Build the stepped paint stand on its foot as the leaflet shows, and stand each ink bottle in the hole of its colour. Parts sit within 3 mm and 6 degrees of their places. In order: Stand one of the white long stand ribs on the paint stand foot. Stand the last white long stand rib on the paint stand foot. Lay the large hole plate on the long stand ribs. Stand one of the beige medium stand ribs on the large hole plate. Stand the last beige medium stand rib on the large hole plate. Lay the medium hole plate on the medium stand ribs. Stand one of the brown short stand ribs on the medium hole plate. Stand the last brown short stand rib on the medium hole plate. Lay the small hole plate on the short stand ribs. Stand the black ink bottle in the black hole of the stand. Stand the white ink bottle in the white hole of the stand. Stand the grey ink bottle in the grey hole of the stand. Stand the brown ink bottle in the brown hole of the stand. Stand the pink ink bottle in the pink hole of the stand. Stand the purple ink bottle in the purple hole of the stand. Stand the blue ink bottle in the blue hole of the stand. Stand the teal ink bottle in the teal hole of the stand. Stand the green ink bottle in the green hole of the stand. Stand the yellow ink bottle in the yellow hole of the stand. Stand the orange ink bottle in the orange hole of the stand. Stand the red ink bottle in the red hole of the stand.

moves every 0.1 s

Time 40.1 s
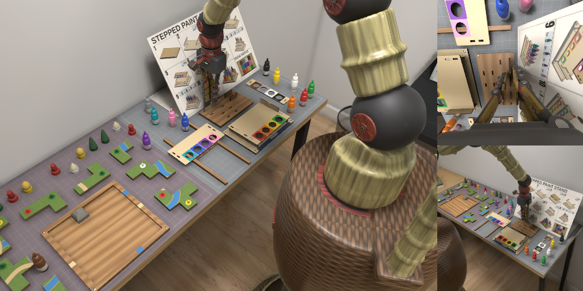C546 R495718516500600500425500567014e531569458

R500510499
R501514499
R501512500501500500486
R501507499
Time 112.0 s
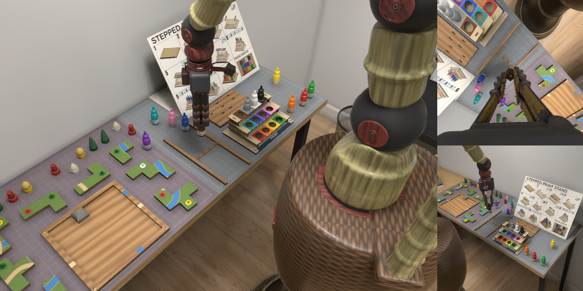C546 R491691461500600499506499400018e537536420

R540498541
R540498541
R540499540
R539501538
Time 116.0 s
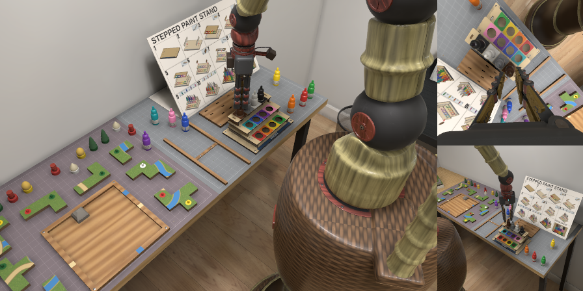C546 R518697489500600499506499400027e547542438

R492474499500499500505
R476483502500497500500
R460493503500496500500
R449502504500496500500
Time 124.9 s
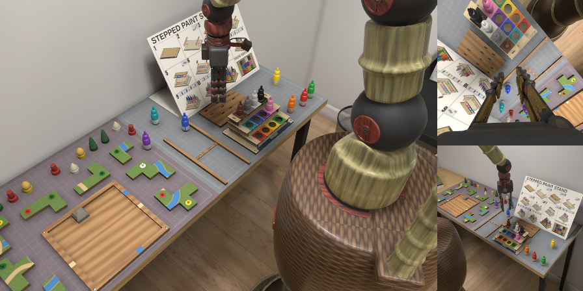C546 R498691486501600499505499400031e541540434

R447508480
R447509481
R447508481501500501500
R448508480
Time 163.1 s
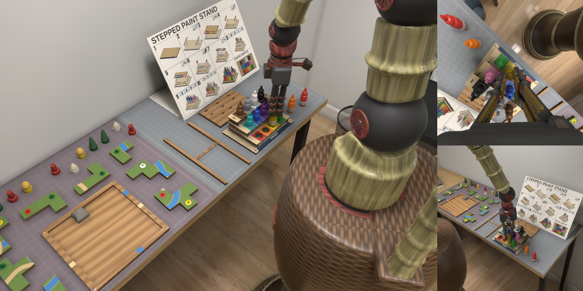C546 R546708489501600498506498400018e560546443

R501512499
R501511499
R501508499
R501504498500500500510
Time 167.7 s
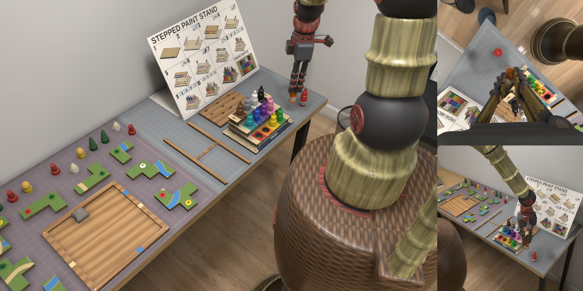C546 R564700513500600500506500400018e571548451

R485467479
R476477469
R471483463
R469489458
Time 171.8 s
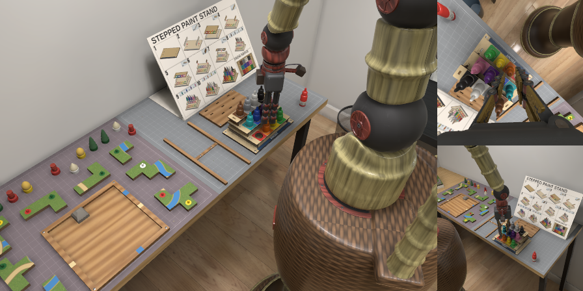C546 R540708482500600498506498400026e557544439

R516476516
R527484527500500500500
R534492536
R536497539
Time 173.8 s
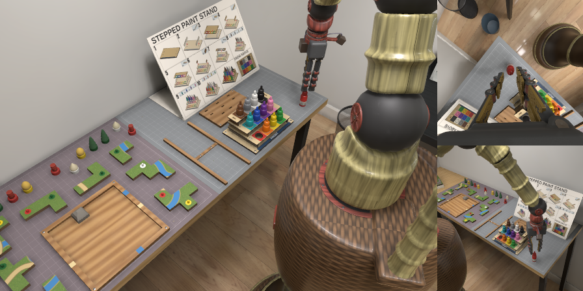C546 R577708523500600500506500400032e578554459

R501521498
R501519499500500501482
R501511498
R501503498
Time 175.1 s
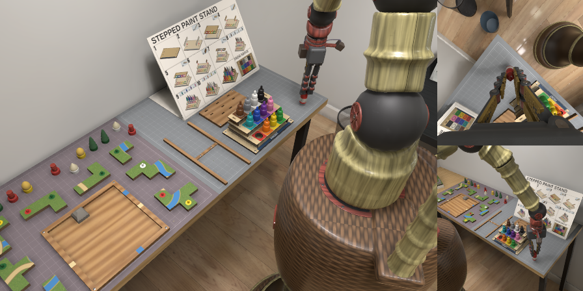C546 R577710523499600500506500400018e578556460

R498459494
R488462485
R476469473
R467478463
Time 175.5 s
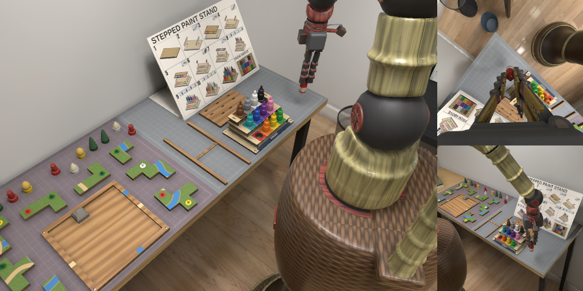C546 R574697519499600500506500400018e576545450

R463484458500500500500
R462489456
R463491456
R462493456
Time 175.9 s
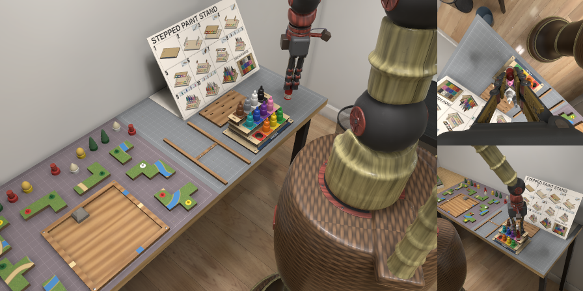C546 R556690500500600501506501400018e568537437

R462495456
R461498456
R462501457
R469508464
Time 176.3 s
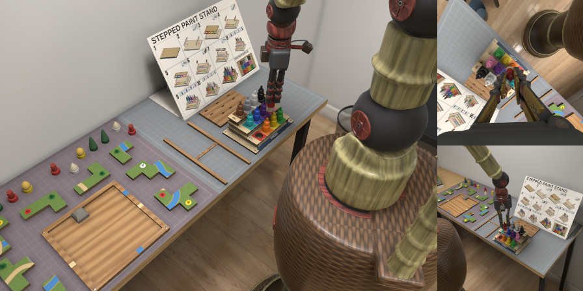C546 R540690482500600501506501400018e561533427

R479516474
R490525486
R497530496
R500527499500500500500
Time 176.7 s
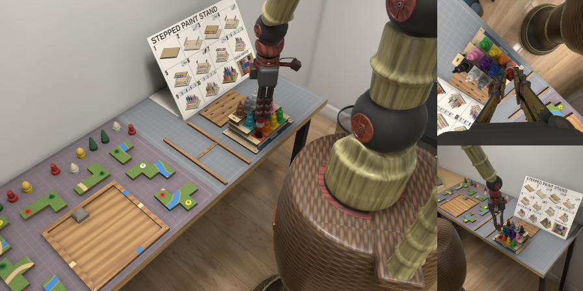C546 R534699475500600500506500400018e556538431

R501519500
R501510498
R501504498
hold
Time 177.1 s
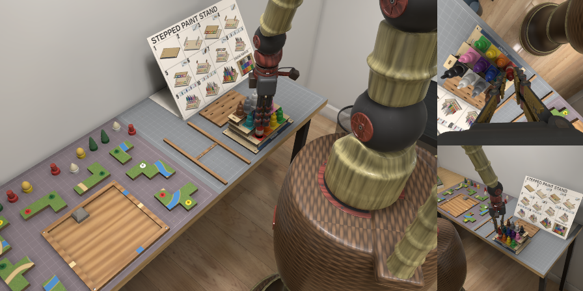C546 R534706475500600500506500400018e554542434

hold
R501502500499500501500
R501505500497500501500
R501508499
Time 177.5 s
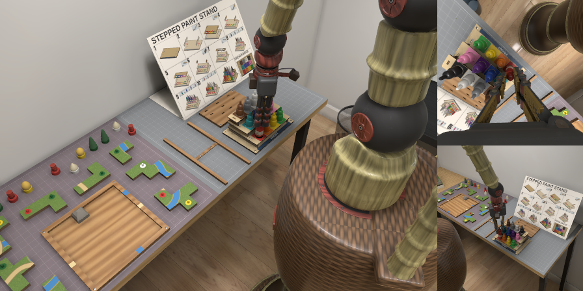C546 R534707475499600498506498400018e554543436

R501510499
R501512498
R501511498
R501508498
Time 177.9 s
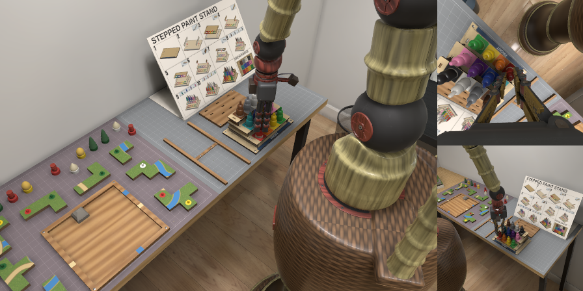C546 R534712475499600497506497400018e552547439

R500504499501500500510
R500501499500500500508
R501500499
hold
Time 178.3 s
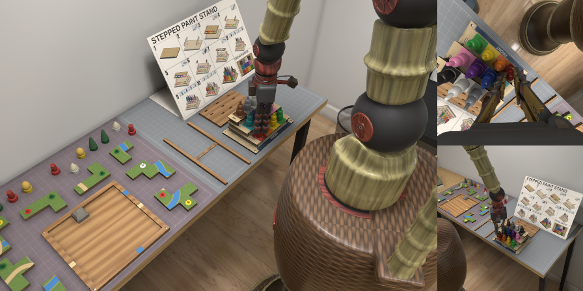C546 R534714475499600497506497400019e552548440

hold
hold
hold
hold
R501488499
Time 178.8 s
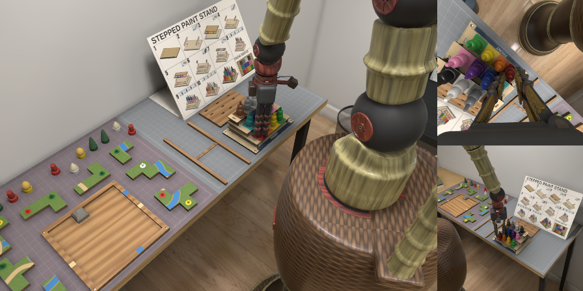C546 R534714475499600497506497400026e552548440

R501477499
R500464499
R501458497500500500540
R500457493501500500540
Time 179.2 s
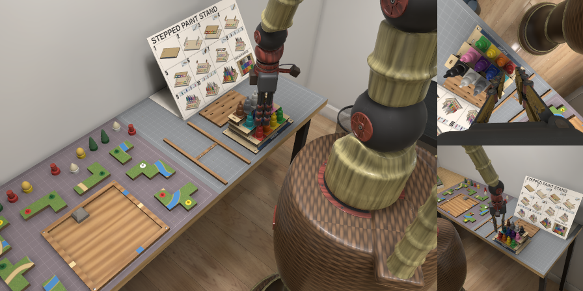C546 R534704475499600498506498400026e555539432

R501461486500500500540
R501460478500500500540
R502458472501500500540
R502462470501500499540
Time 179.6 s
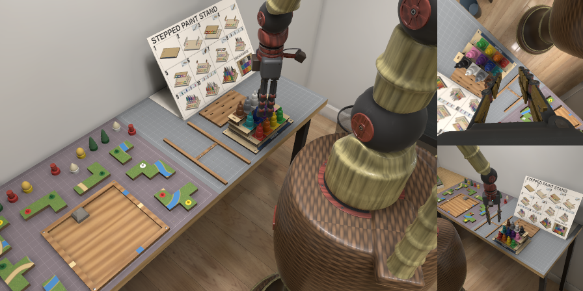C546 R534685467499600500506500400047e562528416

R502470473500500499533
R501483482
R501496491
R501503497
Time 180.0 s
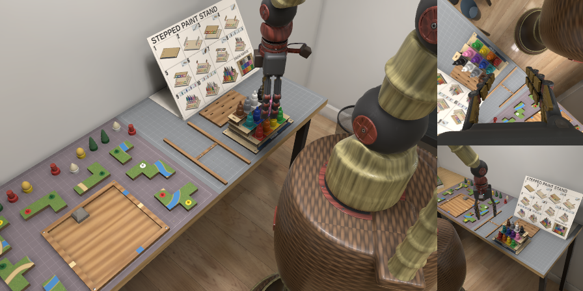C546 R535677459500600500506500400080e565523406

R500503500500500500500
hold
hold
R502499498
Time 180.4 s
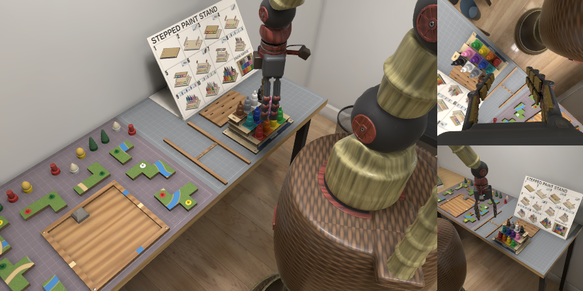C546 R535678459500600500506500400080e565524406

hold
hold
hold
hold
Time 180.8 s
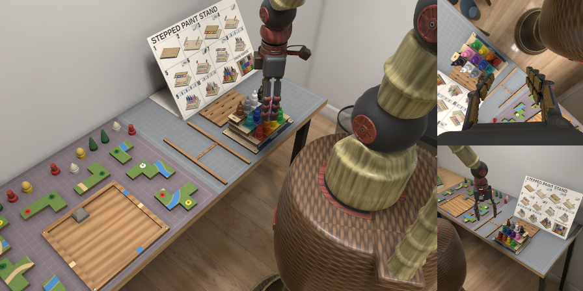C546 R535678459500600500506500400080e565524406

hold
hold
hold
hold
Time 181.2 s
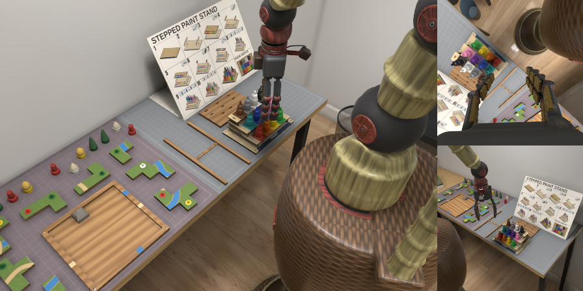C546 R535678459500600500506500400080e565524406

done
